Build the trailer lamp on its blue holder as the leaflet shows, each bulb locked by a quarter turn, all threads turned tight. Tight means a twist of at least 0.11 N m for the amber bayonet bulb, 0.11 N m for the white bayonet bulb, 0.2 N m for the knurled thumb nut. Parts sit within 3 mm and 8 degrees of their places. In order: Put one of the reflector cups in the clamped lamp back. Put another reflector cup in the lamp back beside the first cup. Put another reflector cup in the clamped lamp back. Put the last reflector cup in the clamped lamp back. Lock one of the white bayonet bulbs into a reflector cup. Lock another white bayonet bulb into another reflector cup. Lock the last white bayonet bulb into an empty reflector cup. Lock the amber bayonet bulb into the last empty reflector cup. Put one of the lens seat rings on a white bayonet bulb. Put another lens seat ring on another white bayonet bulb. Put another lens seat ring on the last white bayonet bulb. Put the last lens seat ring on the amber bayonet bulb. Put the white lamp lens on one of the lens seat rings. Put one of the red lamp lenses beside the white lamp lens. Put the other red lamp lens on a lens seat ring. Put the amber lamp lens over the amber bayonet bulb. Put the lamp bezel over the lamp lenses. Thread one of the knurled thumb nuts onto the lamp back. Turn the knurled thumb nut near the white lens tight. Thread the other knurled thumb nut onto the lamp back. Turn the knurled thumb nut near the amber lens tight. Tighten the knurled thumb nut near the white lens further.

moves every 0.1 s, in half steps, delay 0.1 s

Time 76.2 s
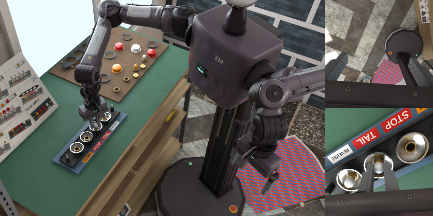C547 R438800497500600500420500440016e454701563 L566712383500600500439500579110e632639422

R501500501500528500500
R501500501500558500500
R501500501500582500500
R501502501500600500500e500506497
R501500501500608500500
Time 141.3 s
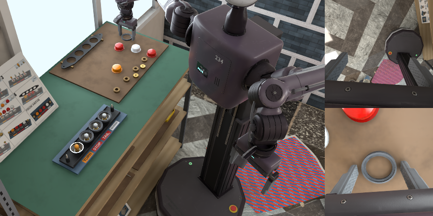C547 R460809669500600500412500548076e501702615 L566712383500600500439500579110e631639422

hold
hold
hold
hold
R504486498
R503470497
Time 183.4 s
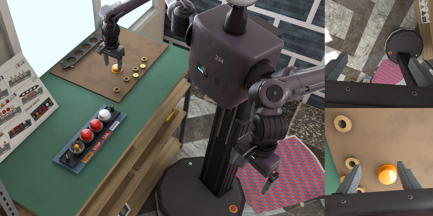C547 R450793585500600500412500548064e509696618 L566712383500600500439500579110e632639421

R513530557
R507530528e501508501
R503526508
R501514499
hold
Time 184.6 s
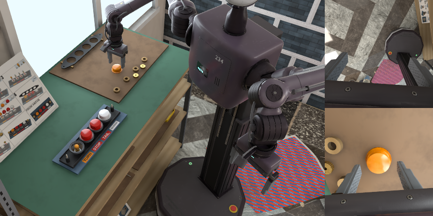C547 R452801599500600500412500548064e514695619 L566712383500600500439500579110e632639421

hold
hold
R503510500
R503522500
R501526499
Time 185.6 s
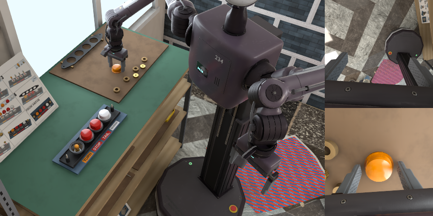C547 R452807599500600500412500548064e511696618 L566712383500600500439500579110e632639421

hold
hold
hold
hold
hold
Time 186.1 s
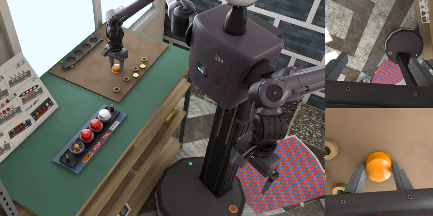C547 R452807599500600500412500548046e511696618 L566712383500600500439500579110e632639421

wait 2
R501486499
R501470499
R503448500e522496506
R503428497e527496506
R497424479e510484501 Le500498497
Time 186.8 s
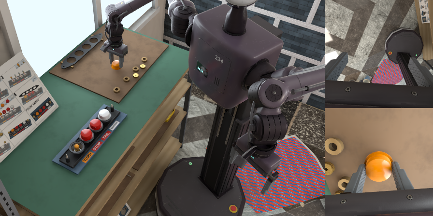C547 R452798599500600500412500548046e514695619 L566712383500600500439500579110e632639421

R492432455e483464495
R484458419503500497500e450474490
R475484387
R472498376503500497500
R472498376
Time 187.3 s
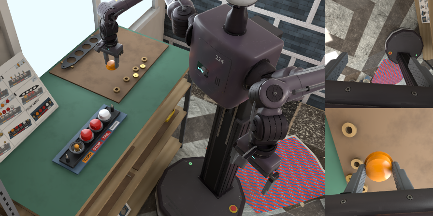C547 R449787582500600501412500548046e506691617 L566712383500600500439500579110e632639421

R475498375503500500500
R476498377504498498500
R476498377504498498500
R475498375504500498500
R475498375504500498500e405514399
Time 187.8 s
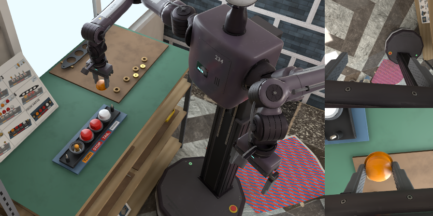C547 R440787547502600505412500547046e478696601 L566712383500600500439500579110e632639421

R475498375503500497500e416502390
R473498377504500498500e427484381
R476500377e439470367 Le496500499
R473496377503500500500e454456357
R473496377504500498500e468458353
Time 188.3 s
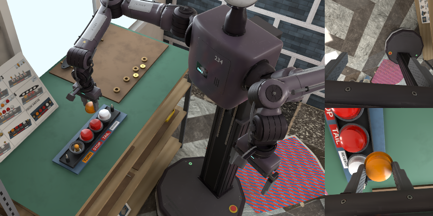C547 R433787512505599509412500548046e456695570 L566712383500600500439500579110e632639421

R473496377e486474348
R475498378501500499500e503486347
R475500387
R479506401501498501500
R488522436
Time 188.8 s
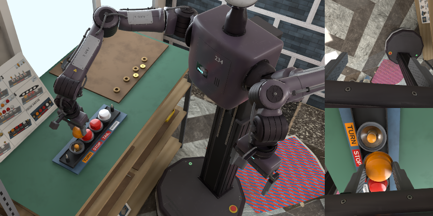C547 R424787475507599512412500548046e454688530 L566712383500600500439500579110e632639421

R495536469
R498538493
R500530503
R500516506
hold
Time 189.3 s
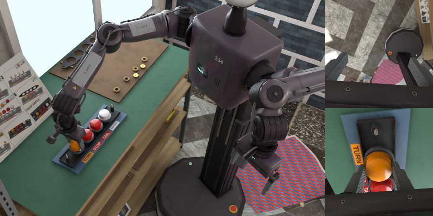C547 R423795468506599512412500547046e458696515 L566712383500600500439500579110e633639422

hold
hold
hold
hold
R502498507
hold
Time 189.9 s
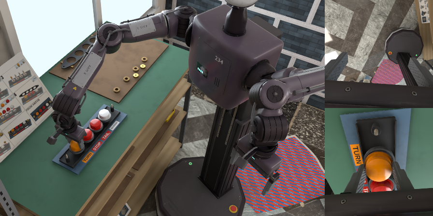C547 R423796468506599512412500547046e458696515 L566712383500600500439500579110e632639421

hold
R502498504
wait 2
R502502504
R502506504
R500506500
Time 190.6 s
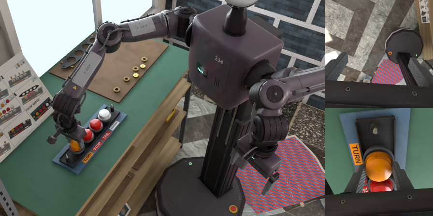C547 R423796468506599512412500547046e458696516 L566712383500600500439500579110e632639421

R498502496
R499502499495500503500
R502506504485500508500
R503504508482500508500
R503502508485500508500
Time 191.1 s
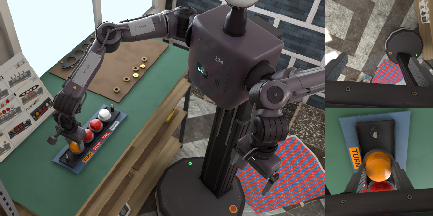C547 R422797467504599510412499547046e456696520 L566712382500600500439500579110e632639421

R503500505490500505500
hold
hold
hold
hold
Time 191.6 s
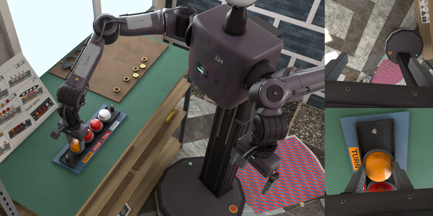C547 R423798468500600500412500547046e454696528 L566712383500600500439500579110e632639421

hold
R502498504500500500514
hold
hold
hold
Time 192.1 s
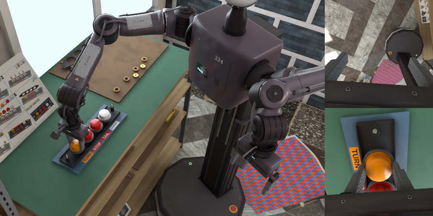C547 R423798468500600500412500547046e454696528 L566712383500600500439500579110e632639421

hold
hold
R501494501
R501484501
R501470511
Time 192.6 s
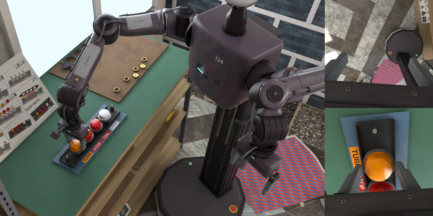C547 R423798468500600500412500547060e454696528 L566712383500600500439500579110e632639421

R499456534e495470533
R495456563e493468556
R491472597e493480585
R487490620499502499524e499488601
R486502630e507494600
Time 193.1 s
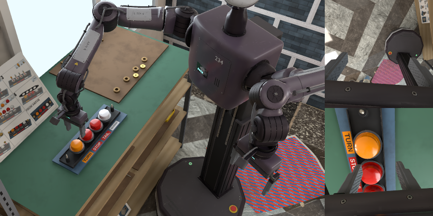C547 R422789478499600500412499547060e452689543 L566712383500600500439500579110e632639421

R486502630
R487504628
R489502627
R489502630501498501500
R489502630
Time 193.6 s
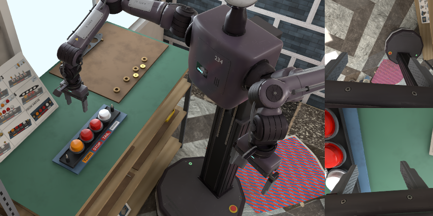C547 R417789517500600499412500548083e457689572 L566712383500600500439500579110e632639422

R489502627
R487502628
R487502628
R487502625
R487500625
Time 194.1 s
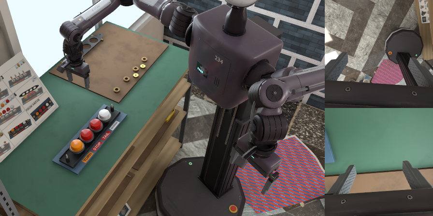C547 R413790553500600500412500547084e469693593 L566712383500600500439500579110e632639421

R489500627
R489502627
R489502627
R489500627
R489500627
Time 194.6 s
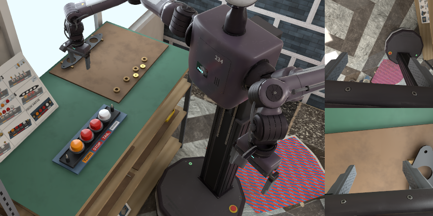C547 R409791588500600500412500547084e477697601 L566712383500600500439500579110e632639421

R487500625
R488504621
R491508610
R491512597
R492528568e460564440
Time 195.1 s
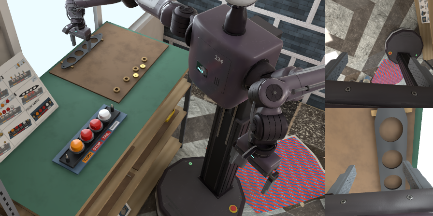C547 R405793623500600499412500547084e471698594 L566712383500600500439500579110e632639421

R495544539
R502544518
R506530505
R504514501
R501504499500500500500
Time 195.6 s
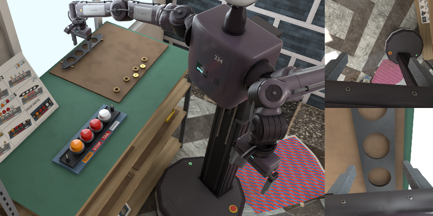C547 R404802633500600500412500547084e466711585 L566712383500600500439500579110e632639421

R503498497
hold
hold
hold
hold
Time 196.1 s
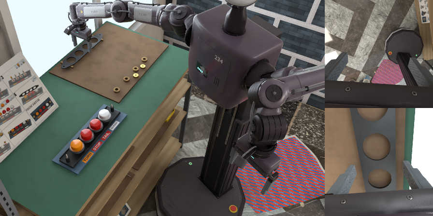C547 R404803633500600500412500547084e466712585 L566712383500600500439500579110e632639421

hold
R505496494
hold
hold
R503504500
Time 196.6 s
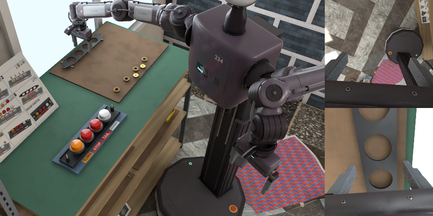C547 R404803632500600500412500547084e466711585 L566712383500600500439500579110e632639421

R503514500
R503516500
R501514499
R503508500
hold
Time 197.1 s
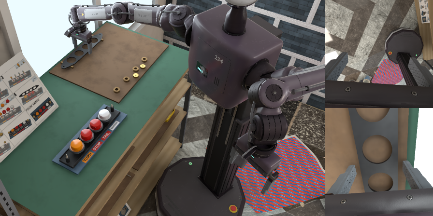C547 R404807633500600500412501547084e466714585 L566712383500600500439500579110e632639421

hold
R504496498501500501472
hold
hold
hold
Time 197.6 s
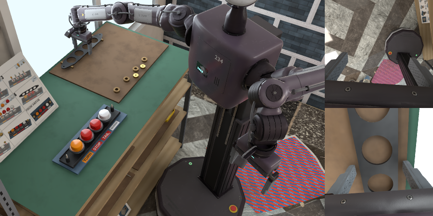C547 R404807633500600500412500547083e466714585 L566712383500600500439500579110e632639421

hold
hold
hold
hold
R504486498
R503470500
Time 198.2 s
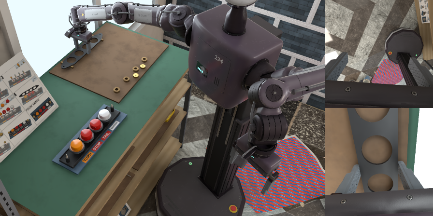C547 R404807633500600500412500547066e466714585 L566712383500600500439500579110e632639421

R503444500
R503426494
R511432472499502501500
R518448444499502499500
R525466421
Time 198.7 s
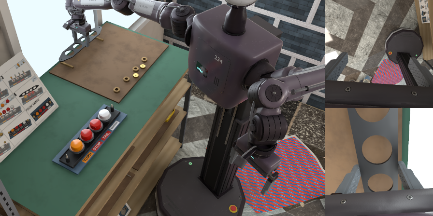C547 R404792629499600500412499548066e467703588 L566712383500600500439500579110e632639421

R526484408499498499500
R523490400
R525496385
R527498374
R528498372
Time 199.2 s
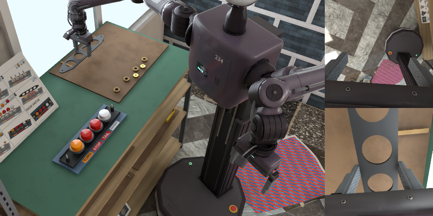C547 R411789601500600500412500547066e480697603 L566712383500600500439500579110e632639421

R530496374
R530498374
R530498374
R530498374500500500500
R528498372
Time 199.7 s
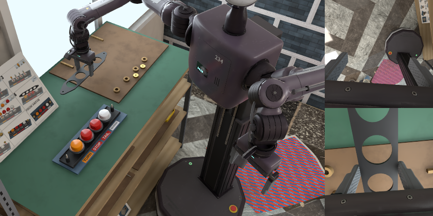C547 R418789566500600500412500547066e479696602 L566712383500600500439500579110e632639421

R530498374
R530498374e450494448 Le496500496
R530496374e447492436
R528494375e448494429
R531498375
